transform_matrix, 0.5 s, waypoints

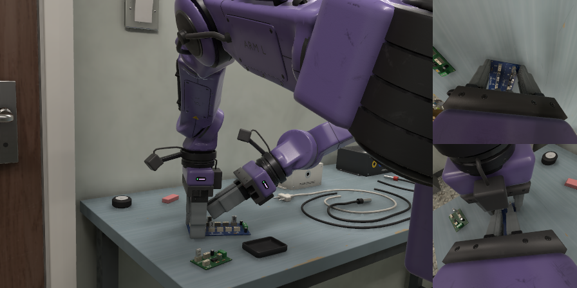R 598 32 845, 35 74 -58, 90 -43 0, 13. L 610 66 812, 0 0 -100, 90 -43 0, 59. Camera -65 513 1125, 80 -58 -18, -58 -81 5
right matrix: 0.245 0.904 0.350 0.598 0.522 -0.428 0.738 0.032 0.817 0.001 -0.576 0.845; gripper: 0.013
left matrix: 0.430 0.903 0.002 0.610 0.903 -0.430 0.004 0.066 0.005 0.000 -1.000 0.812; gripper: 0.059

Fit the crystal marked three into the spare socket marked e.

right matrix: 0.256 0.904 0.343 0.586 0.526 -0.428 0.735 0.043 0.811 -0.008 -0.585 0.834
left matrix: 0.430 0.903 0.005 0.610 0.903 -0.430 0.003 0.067 0.005 0.003 -1.000 0.807; gripper: 0.049
